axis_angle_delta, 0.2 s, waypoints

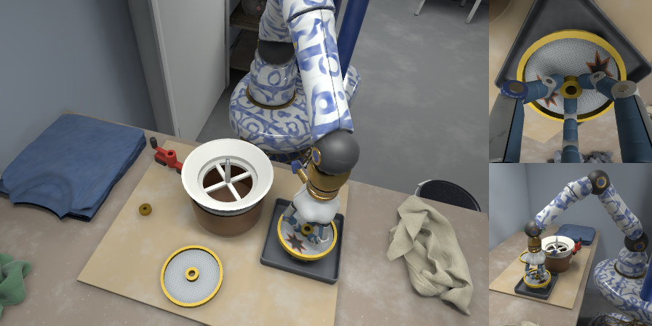R 409 332 872, 0 0 -100, -49 87 0, 21, tips 0 -18 146, 16 9 145, -17 10 146. Base. Camera 789 416 1507, -53 -37 -76, -60 80 4

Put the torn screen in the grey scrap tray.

position: 0.0 -0.1 -0.3; gripper: 0.6; thumb: 0.0 1.5 -0.7; index: -1.7 -1.0 -1.0; middle: 1.7 -1.1 -1.0
base: 0.0 0.0 0.0
